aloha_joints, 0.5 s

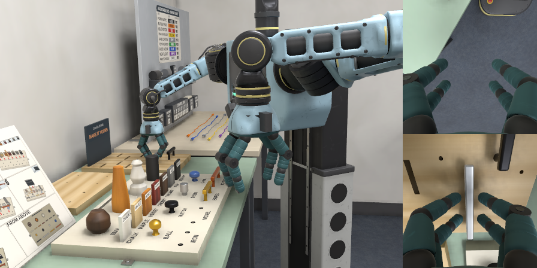R joints 78 120 -105 118 -97 65 34, 230 -522 857, 0 0 -100, -81 58 0, 22, tips 19 -19 131, 19 19 131, -19 19 131, -19 -19 131. L joints 49 109 -44 137 -77 86 -147, 303 360 1013, 0 0 -100, -100 0 0, 60, tips 18 38 131, 19 -38 131, -19 -38 131, -19 38 131. Torso joints 703. Base. Camera 661 983 1238, -38 -91 -19, -92 39 -4
[0.851, 1.894, -0.768, 2.386, -1.343, 1.493, -2.566, 0.54, 0.018, 0.038, 0.131, 0.019, -0.038, 0.131, -0.019, -0.038, 0.131, -0.019, 0.038, 0.131, 1.360, 2.101, -1.824, 2.062, -1.685, 1.140, 0.591, 0.20, 0.019, -0.019, 0.131, 0.019, 0.019, 0.131, -0.019, 0.019, 0.131, -0.019, -0.019, 0.131, 0.703, 0.000, 0.000, 0.000]

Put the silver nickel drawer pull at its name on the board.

[0.851, 1.893, -0.767, 2.386, -1.343, 1.493, -2.566, 0.54, 0.018, 0.038, 0.131, 0.019, -0.039, 0.131, -0.019, -0.038, 0.131, -0.019, 0.038, 0.131, 1.359, 2.097, -1.828, 2.058, -1.688, 1.134, 0.593, 0.11, 0.019, -0.014, 0.131, 0.019, 0.014, 0.131, -0.019, 0.014, 0.131, -0.019, -0.014, 0.131, 0.703, 0.000, 0.000, 0.000]
